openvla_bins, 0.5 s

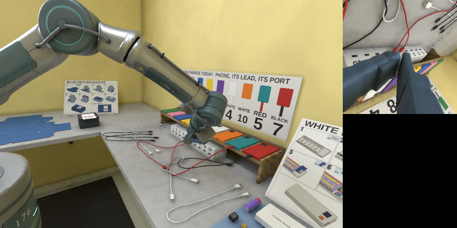R 78 90 687, -13 42 90, -57 -77 28, 2. Base. Camera 426, 4 -96 -28

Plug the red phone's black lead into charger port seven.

132 129 137 104 88 74 17 128 128 128
